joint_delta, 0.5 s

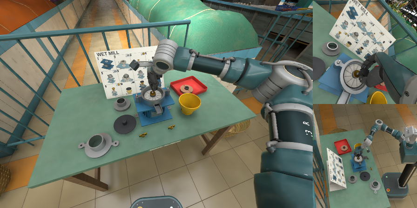R joints 97 35 -89 103 66 -72 58, 586 -18 208, 0 0 -100, 97 24 0, 22, tips 15 27 124, 23 63 125, 6 64 125, -10 43 56, -22 42 51. Torso joints 608. Base. Head -3 47. Camera 133 -7 568, 67 -4 -74, -6 -100 0

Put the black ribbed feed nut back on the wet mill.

R493491498499490502510484t501512497i499493498m500494498r500500500l500500500 B500500500 E500500
